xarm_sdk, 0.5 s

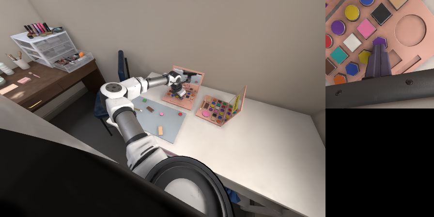R 821 157 33, 32 -19 -93, -51 -86 0, 0. Base. Camera 238 32 623, 56 27 -78, 43 -90 0
arm.set_servo_cartesian([820.7, 157.3, 32.9, 179.8, -22.1, -30.5])
arm.set_gripper_position(0)
base.move(0.0, 0.0, 0.0)

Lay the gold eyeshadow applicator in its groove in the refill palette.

arm.set_servo_cartesian([830.9, 150.6, 48.3, 179.9, -22.1, -30.4])
arm.set_gripper_position(19)
base.move(-0.2, 0.2, 0.0)
